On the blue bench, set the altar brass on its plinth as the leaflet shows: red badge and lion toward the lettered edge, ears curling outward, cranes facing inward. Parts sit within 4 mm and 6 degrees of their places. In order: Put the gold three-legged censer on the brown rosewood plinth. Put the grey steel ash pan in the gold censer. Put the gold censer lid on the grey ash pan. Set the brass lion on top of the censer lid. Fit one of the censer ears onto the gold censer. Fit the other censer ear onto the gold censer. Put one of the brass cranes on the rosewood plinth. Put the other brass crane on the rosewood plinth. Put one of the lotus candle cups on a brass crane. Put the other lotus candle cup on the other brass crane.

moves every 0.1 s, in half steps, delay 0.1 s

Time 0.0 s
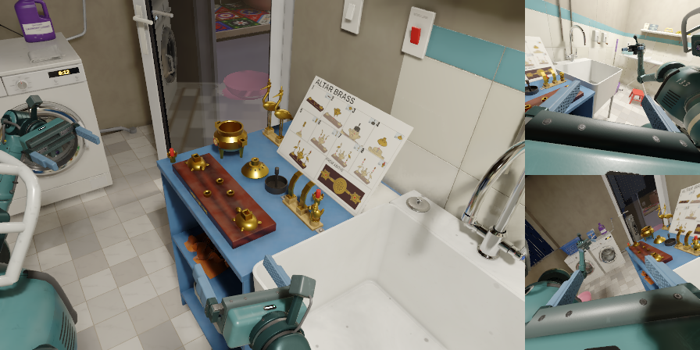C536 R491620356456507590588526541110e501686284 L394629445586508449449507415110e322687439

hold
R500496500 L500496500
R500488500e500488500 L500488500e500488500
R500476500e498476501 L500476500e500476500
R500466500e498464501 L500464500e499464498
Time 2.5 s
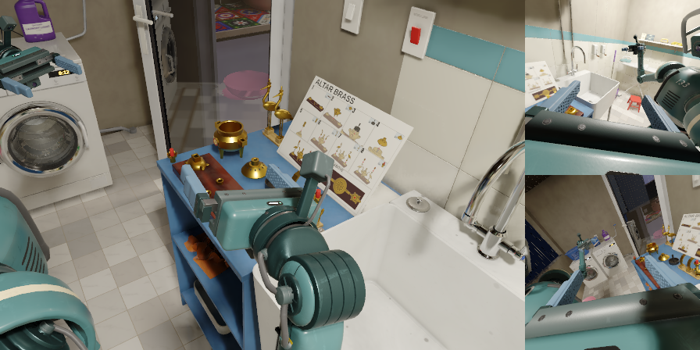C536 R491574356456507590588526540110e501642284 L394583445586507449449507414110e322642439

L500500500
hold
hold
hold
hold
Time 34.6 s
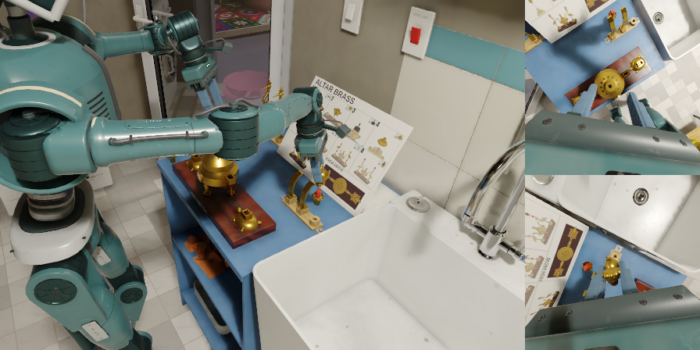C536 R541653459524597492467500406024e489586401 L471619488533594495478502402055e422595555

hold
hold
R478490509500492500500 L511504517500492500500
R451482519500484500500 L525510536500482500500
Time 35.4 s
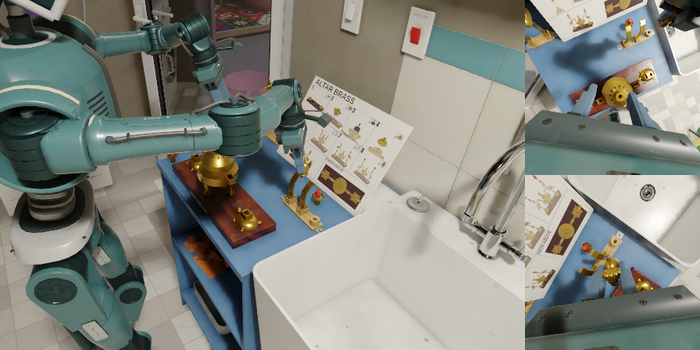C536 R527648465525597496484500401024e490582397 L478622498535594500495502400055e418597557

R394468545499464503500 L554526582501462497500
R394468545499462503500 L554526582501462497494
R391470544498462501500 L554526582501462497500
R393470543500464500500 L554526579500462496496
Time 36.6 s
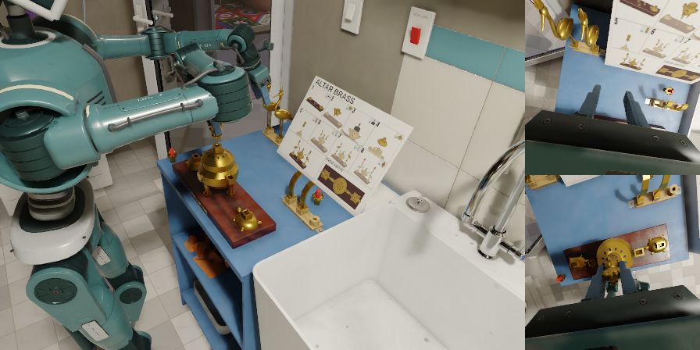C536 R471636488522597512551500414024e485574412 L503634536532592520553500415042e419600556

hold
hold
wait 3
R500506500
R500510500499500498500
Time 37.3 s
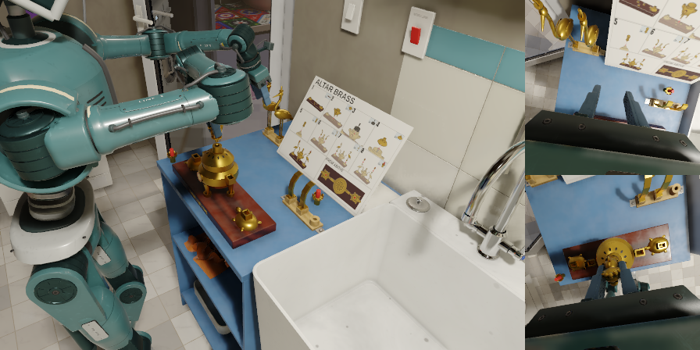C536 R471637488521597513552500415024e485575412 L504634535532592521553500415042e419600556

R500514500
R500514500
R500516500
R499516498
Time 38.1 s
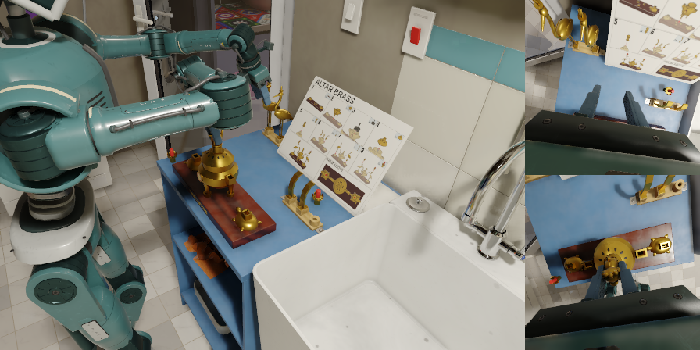C536 R471644488522597512552499415024e485578413 L504634535532592521553500415042e419600556

R500504500
hold
L500502500
hold
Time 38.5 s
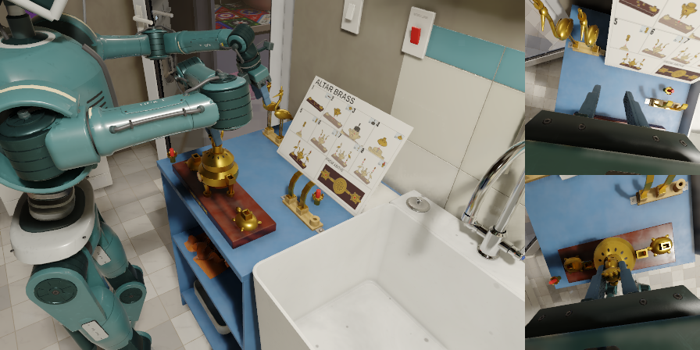C536 R471644488522597513552499415024e485578413 L503634535532592521553500415042e419600556

R500504500500500500522
hold
hold
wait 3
R500504500
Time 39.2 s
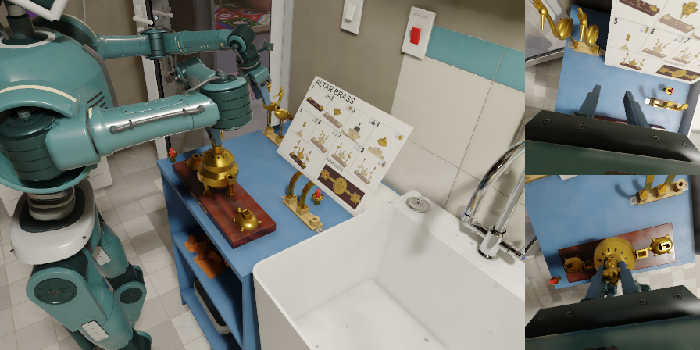C536 R471644488522597513552499415024e485578413 L503634535532592521553500415042e419600556

hold
hold
hold
R500496500 L501502497
R500480500 L509508480
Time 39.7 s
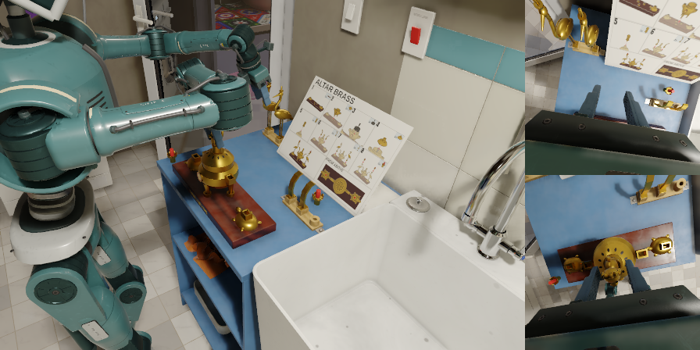C536 R471645488522597513552499415046e485578413 L503634535532592521553500415042e419600556

R501458497 L520518460498500501500
R508438486 L531530433498500504500
R518430468 L537540416496500505500
R532444442e515460437 L541544406496500505500
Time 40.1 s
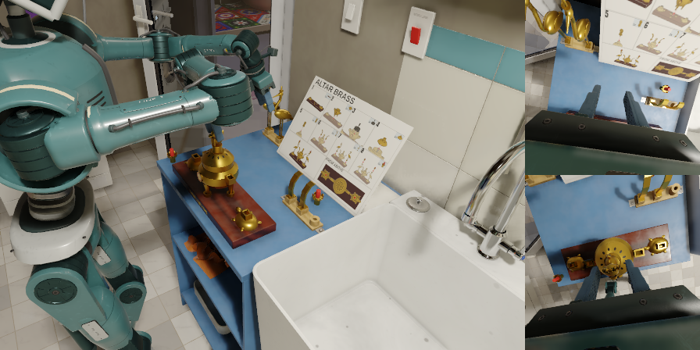C536 R472637487522597513552499415046e486574411 L507638528531593520553500415042e424602551

R542466420501500497500e519472413 L543544407496500505500
R549488408 L543544407498500504500
R548504404501500497500 L544544404498500504500
R549518405 L542544405496500505500
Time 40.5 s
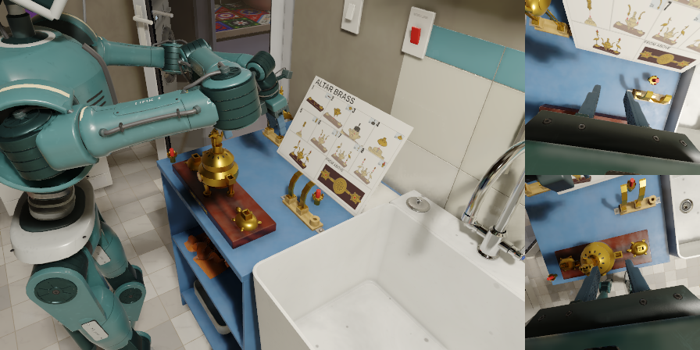C536 R478628475524596513552499415046e489569394 L515646511528594517553500415042e436605538

R546530408502502499497 L541544406496500505500
R545542413501502497497 L536546418498500504500
R542552417501500497500 L530546432498500504500
R542560420501500497500 L517544459
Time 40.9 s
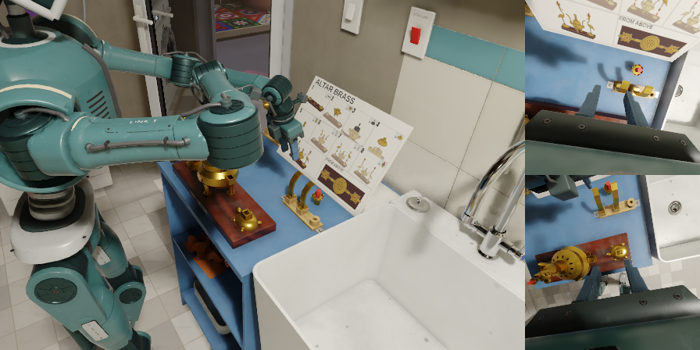C536 R489634453525596514551499414043e490573372 L525656489524596515553500415042e446607520

R538562422e481528420 L507536484
R535560428501500497500e478524427 L502520499
R532554438e478520438
R525540454502502499497e481520455
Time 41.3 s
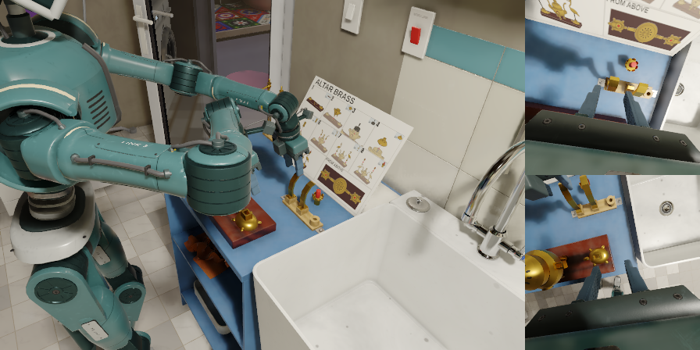C536 R498647437527595515552499414043e486579355 L527663484523596515553500415042e448609513

R516526469e488512472 L500500500
R508512486
R502504496
hold
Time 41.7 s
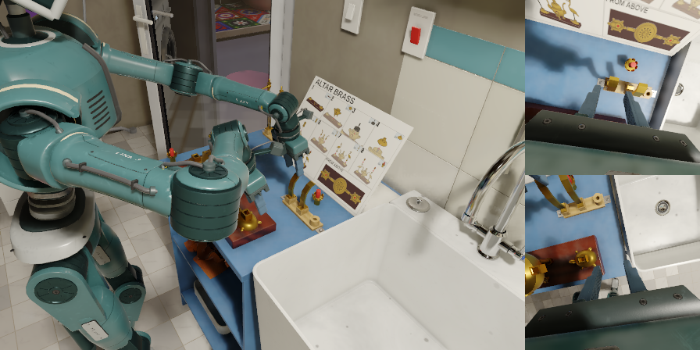C536 R501653429527595516551499414040e483582349 L527663484524596514553500415042e448609513

hold
L500500500
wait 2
L501516502
L501532502
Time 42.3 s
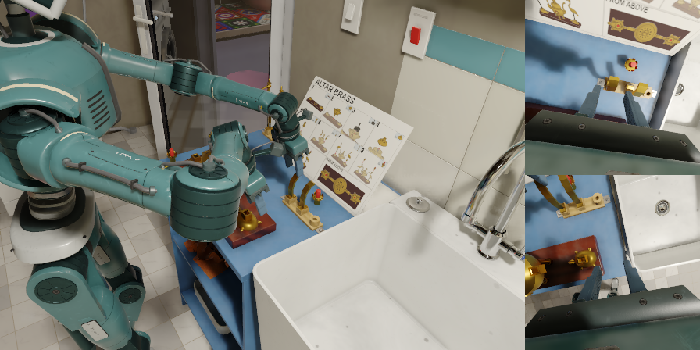C536 R501653429527595515551499414040e483582349 L527663484524596514553500415042e448609513

L500542500
L500542500
L498538501
L498532501
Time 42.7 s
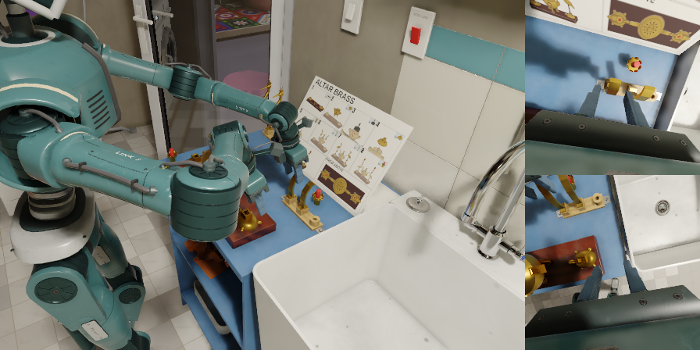C536 R501653429527595515551499414040e483582349 L527670484524596514553500415042e447612511

L500518500
hold
hold
hold
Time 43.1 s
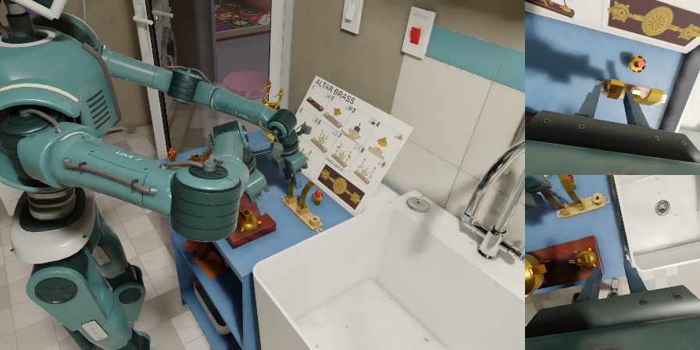C536 R501653429527595515551499414040e483582349 L527675484524596514553500415042e447613510

L500500500500500500460
L500500500500500500460
L500500500500500500464
hold
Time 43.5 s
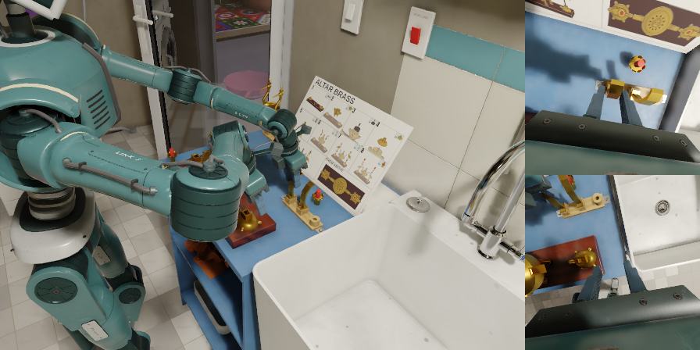C536 R501653429527595515551499414040e483582349 L527675484524596514553500415023e447613510

hold
hold
L500488500
L500468500
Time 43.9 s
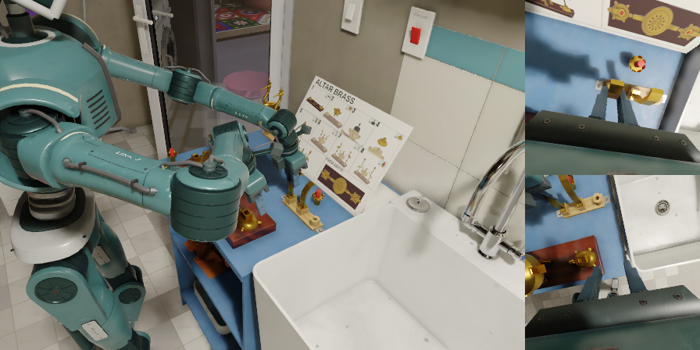C536 R501653429527595515551499414040e483582349 L527675484524596514553500415018e447613510

L500452500499506498500
L499448498499518498500
L491452496500528500500
L481456493500534500500
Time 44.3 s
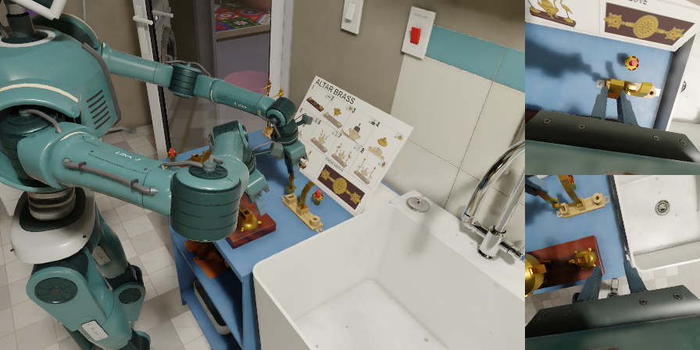C536 R501653429527595515551499414040e483582349 L527666484525596512546499411018e447611514

L470464490500538500500
L460472489500540500500
L455474488501540502500
L454476486501540502500
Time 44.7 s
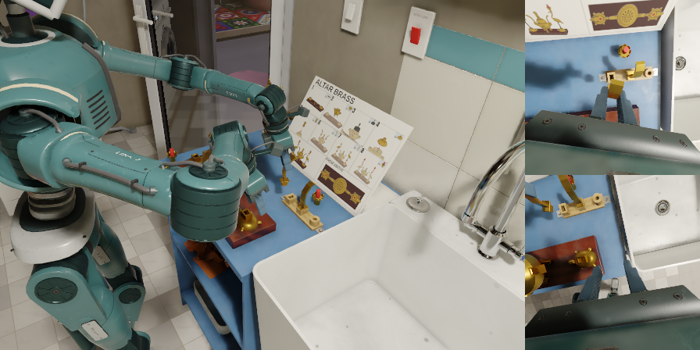C536 R501653429527595515551499414040e483582349 L520659482528596506520500402018e444609523

L454474486500540500500
L454474486500540500500
L454474486500540500500
L454474486501540502500
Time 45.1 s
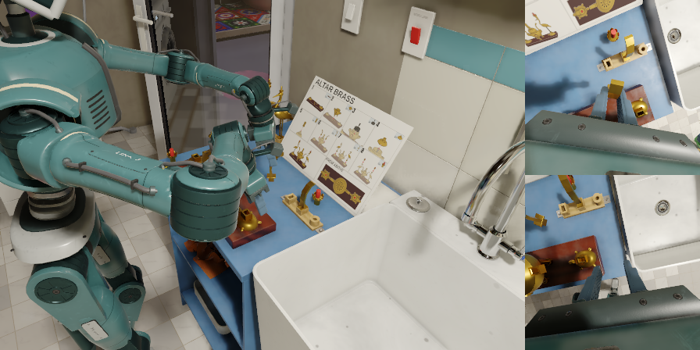C536 R501653429527595515551499414040e483582349 L511654480528596500495501400018e440608531

L455474488501538502500
L454474486498540501500
L452474487498540501500
L452474487500540500500
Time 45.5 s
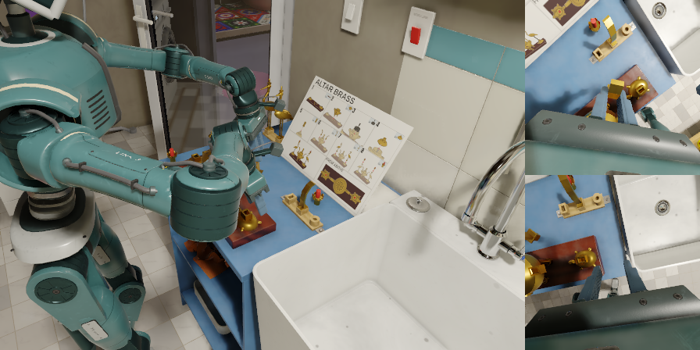C536 R501653429527595515551499414040e483582349 L501649477526596493467502406018e436607537

L452474487500538500500
L451474486500540500500
L452476487501540502500
L454476486501540502500
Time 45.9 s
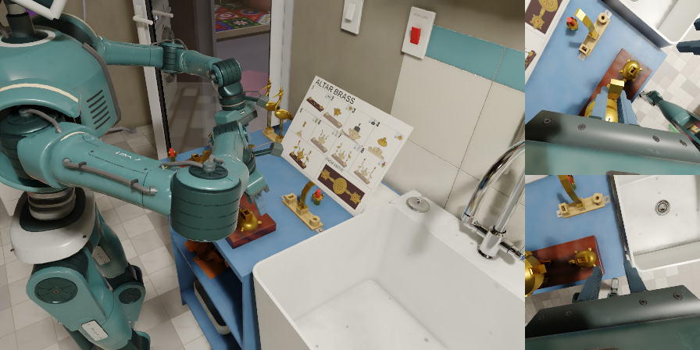C536 R501653429527595515551499414040e483582349 L489644474523596485438503422018e433605542

L459484488500538500500
L469496491500536500500
L479510497498528501500
L489518497498518501500
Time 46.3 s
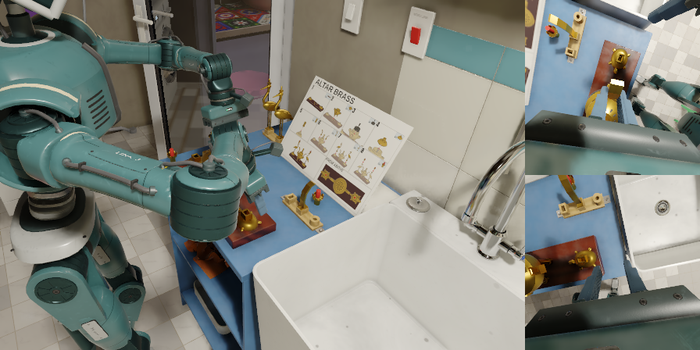C536 R501653429527595515551499414040e483582349 L482641472518597482421503438018e431603544

L496516498500510500500
L500508500
hold
hold
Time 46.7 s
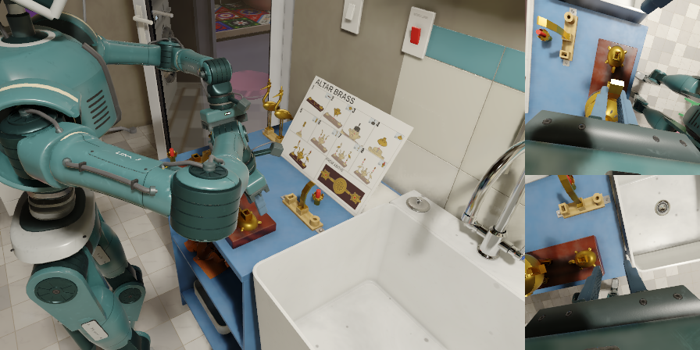C536 R501653429527595515551499414040e483582349 L481644472516597480416503446018e430605545

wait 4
L502502499501500502500
L501506497
L501512497501500502500
L499516498
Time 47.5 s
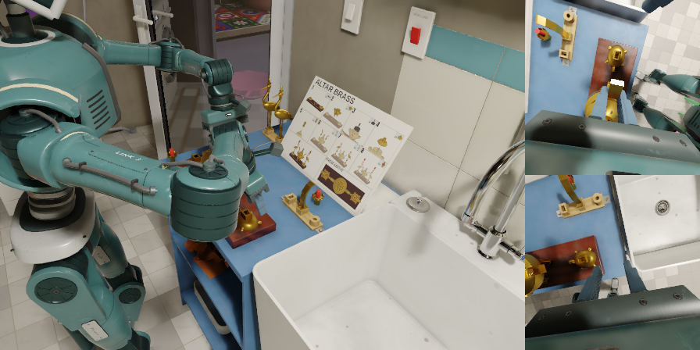C536 R501653429527595515551499414040e483582349 L481645471515597480416502446018e431605544

L500516500
L500516500
L500514500
L500514500
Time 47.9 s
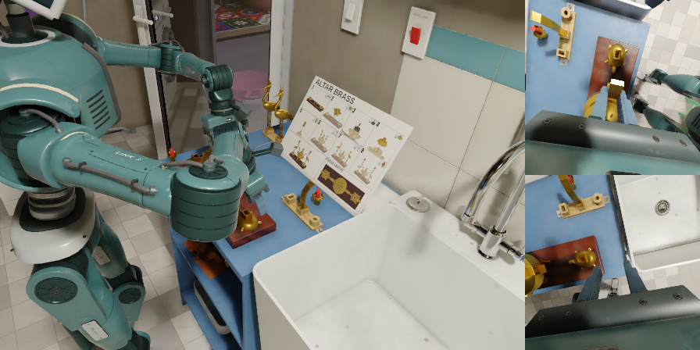C536 R501653429527595515551499414040e483582349 L481649471515597481416502446018e430606544

L500512500
L498510501
hold
L500502500
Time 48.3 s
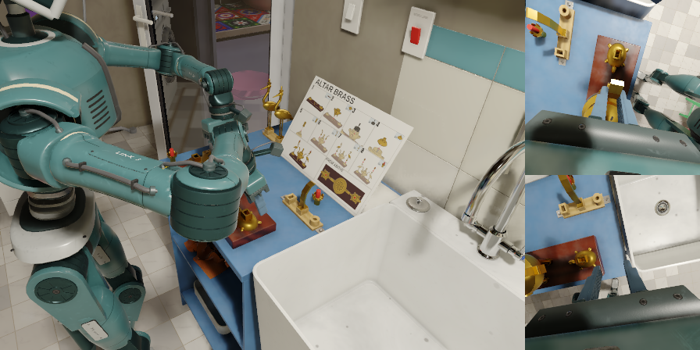C536 R501653429527595515551499414040e483582349 L481651471515597480416502446018e430607544

hold
hold
L500502500500500500523
hold
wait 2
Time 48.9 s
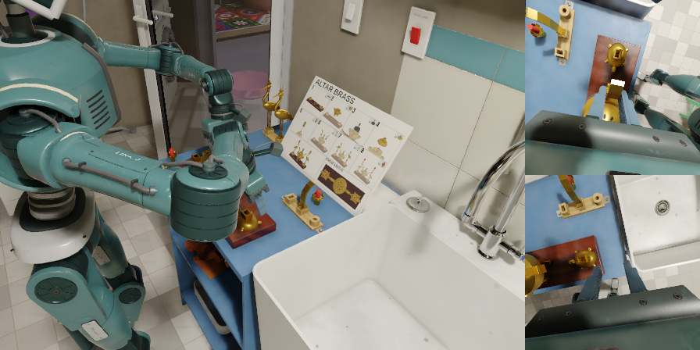C536 R501653429527595515551499414040e483582349 L481651471515597480416502446027e430608544

L500500500
hold
R508500509 L500488500
R519502523 L500468500500496500500
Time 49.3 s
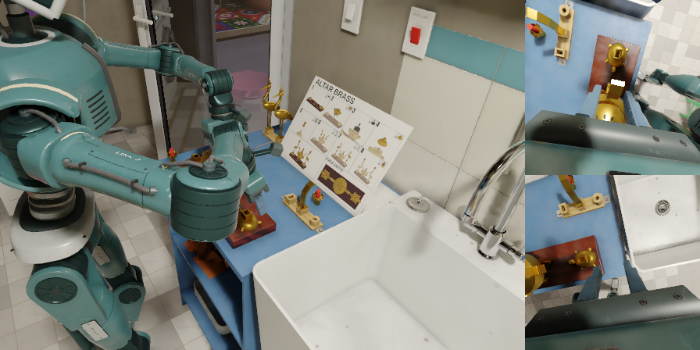C536 R501653429527595515551499414040e483582349 L481651471515597480416502446041e430608544

R535506544 L504446507500488500500
R549510564 L507434519501476497500
R559512576 L511438540500466496500
R564512580 L516456563500462496500
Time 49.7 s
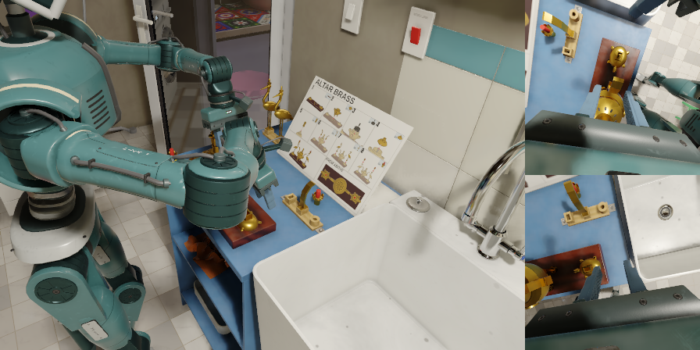C536 R508654438527595515551499414040e487583357 L482641473518597482421503439041e431603545

R562512581498498501500 L520476584500460496500
R562512581 L522492599500462496500
R564512580 L523502606500462496500
R565512582 L524504610500460496500
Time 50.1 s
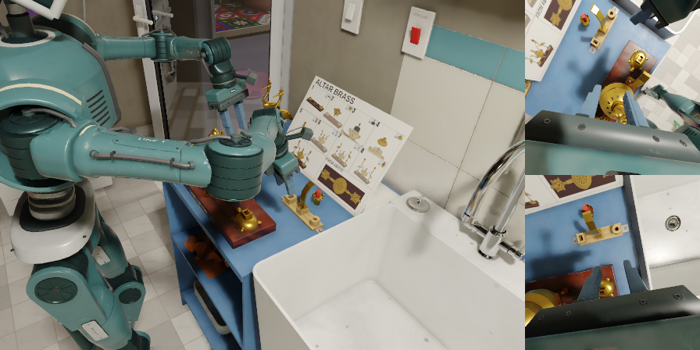C536 R521657454526596514552499414040e491586376 L485635489526596487441505419041e423600552

R561514575 L524504610500460496500
R548520562 L522504611500462496500
R533526541 L524504610500462496500
R517530520 L523502608500462496500
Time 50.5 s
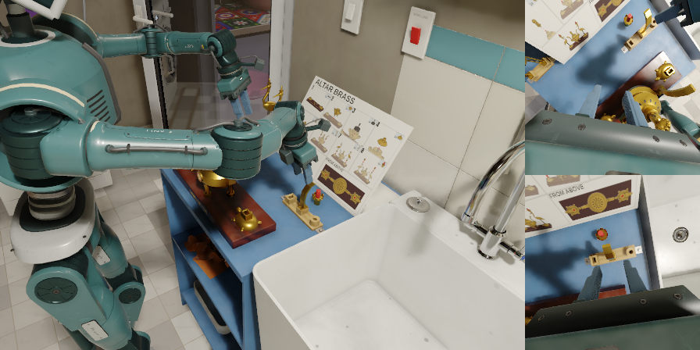C536 R533660469525596515552499414040e490591394 L491636512531595494466505406041e413599559

R508524505 L523502608500462496500
L521502609500462496500
L522504611500460496500
L521504609500460496500
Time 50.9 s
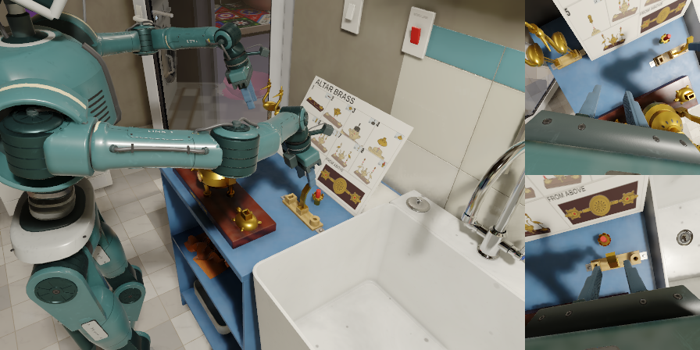C536 R535665472526595515552499414040e489594399 L496636535535594502493505400041e407598562

L521504609501462494500
L521502609501462494500
L521502609500462496500
L521502609500460496500
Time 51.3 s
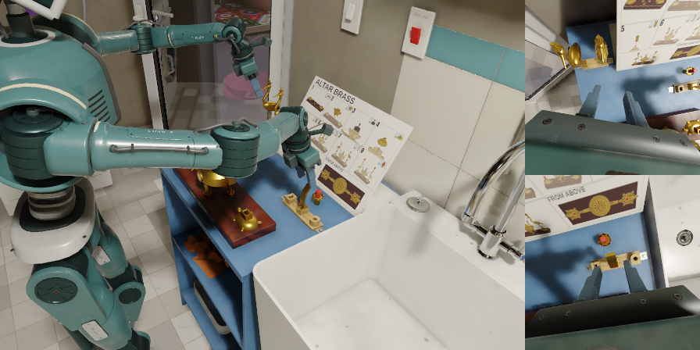C536 R535665472526595515552499414040e489594399 L500637558536593511521504402041e406598563

L520508601500462496500
L517514588500466496500
L512520561500472496500
L506526532502482496500
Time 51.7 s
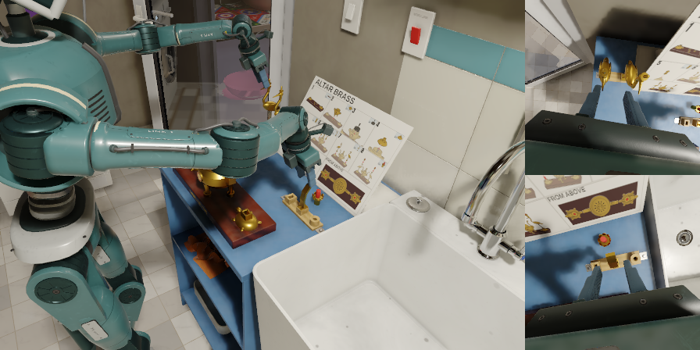C536 R535665472526595515552499414040e489594399 L504638577535592519544502410041e410597561

L503524508502492499500
L500512500
hold
hold
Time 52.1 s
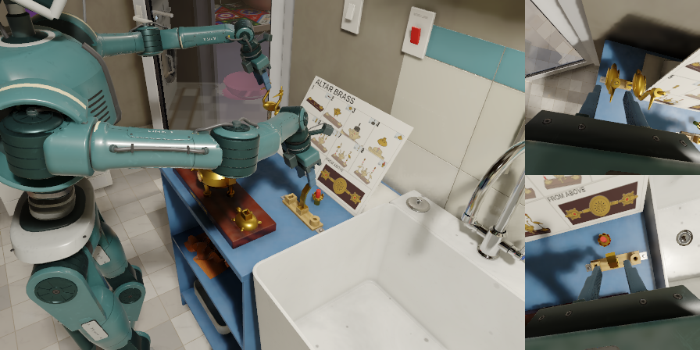C536 R535665472526595515552499414040e489594399 L505642583534591523554501416041e412599560

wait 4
R500516500
R498532501498500501500
R497542499
R500542500
